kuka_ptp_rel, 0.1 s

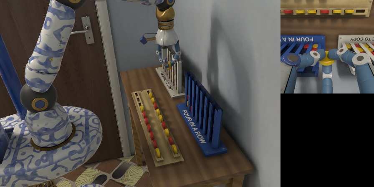R joints -11 25 7 85 -3 70 -42, 534 135 975, 1 1 -100, 50 86 1, 9, tips 0 -12 145, 10 5 144, -13 7 146. Torso joints 451. Base. Camera 287 -728 1425, 12 83 -54, 98 -20 -9

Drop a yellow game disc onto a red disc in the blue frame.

PTP_REL {A1 1.86, A2 1.79, A3 -0.44, A4 -3.74, A5 0.10, A6 1.93, A7 -2.45}
GRIP(0.0)
